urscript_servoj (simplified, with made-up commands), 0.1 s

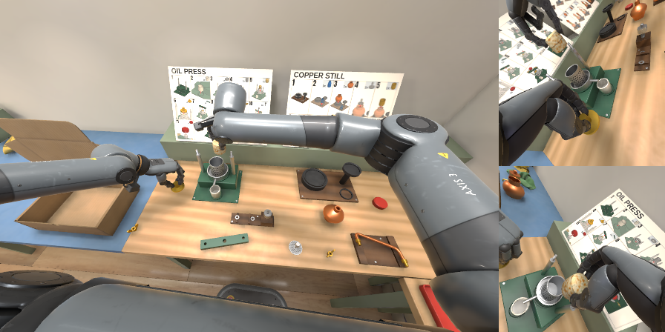R joints 85 26 -77 94 57 -63 58, 568 172 244, -1 0 -100, 81 59 -1, 39, tips 17 18 123, 26 73 125, 6 73 125, -14 43 56. L joints 14 107 -42 129 92 -21 -9, 453 329 123, 0 0 -100, -76 65 0, 9, tips 17 -33 123, 25 -59 125, 6 -58 124, -14 -42 56. Torso joints 691. Base. Camera 127 10 643, 65 7 -76, 12 -99 0
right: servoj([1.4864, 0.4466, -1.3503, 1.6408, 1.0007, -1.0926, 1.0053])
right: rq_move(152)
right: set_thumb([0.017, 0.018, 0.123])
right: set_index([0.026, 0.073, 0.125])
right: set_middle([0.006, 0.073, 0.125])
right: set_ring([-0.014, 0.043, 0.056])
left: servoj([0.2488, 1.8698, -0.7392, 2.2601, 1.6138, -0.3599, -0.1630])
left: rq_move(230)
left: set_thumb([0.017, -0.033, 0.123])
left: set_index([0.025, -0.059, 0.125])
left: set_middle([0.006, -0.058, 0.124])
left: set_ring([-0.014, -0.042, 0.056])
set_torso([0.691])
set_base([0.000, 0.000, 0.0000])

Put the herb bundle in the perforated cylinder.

right: servoj([1.4556, 0.3604, -1.3890, 1.5476, 0.9476, -1.0302, 0.9913])
right: rq_move(192)
right: set_thumb([0.017, 0.028, 0.122])
right: set_index([0.026, 0.070, 0.124])
right: set_middle([0.006, 0.068, 0.123])
right: set_ring([-0.013, 0.043, 0.057])
left: servoj([0.2484, 1.8711, -0.7395, 2.2618, 1.6121, -0.3586, -0.1610])
left: rq_move(255)
left: set_thumb([0.018, -0.045, 0.120])
left: set_index([0.024, -0.052, 0.123])
left: set_middle([0.006, -0.053, 0.121])
left: set_ring([-0.013, -0.042, 0.056])
set_base([0.000, 0.000, -0.0003])
